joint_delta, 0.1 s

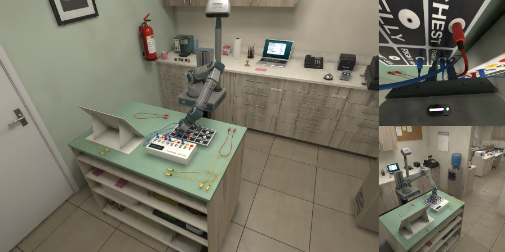R joints -58 58 -46 94 -2 45 102, 591 119 49, 20 -61 -77, 96 29 1, 22. Torso joints 569. Base. Camera 1626 830 996, -70 -41 -58, -47 88 -6

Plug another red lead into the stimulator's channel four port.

R499499499498500503500505 B500500500
